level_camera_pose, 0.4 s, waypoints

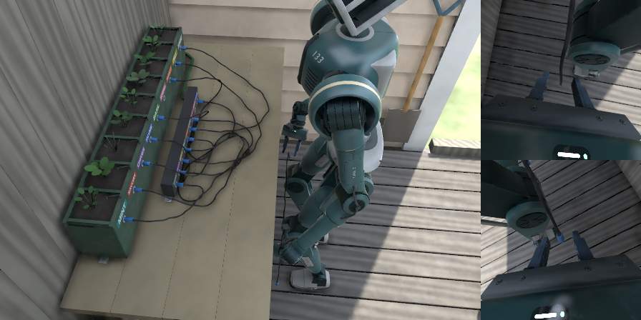R 211 1449 1273, -22 83 -51, -93 -1 38, 44. L 142 1455 775, -7 86 51, 98 14 -11, 44. Base. Camera 1961, -1 76 65, 100 1 0
R553862568478583449407499538044 L535864444493586551598514489044 B500500500

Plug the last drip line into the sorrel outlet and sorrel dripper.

R552866566478583449407498537044 L535867446494586551598514489044 B501500500
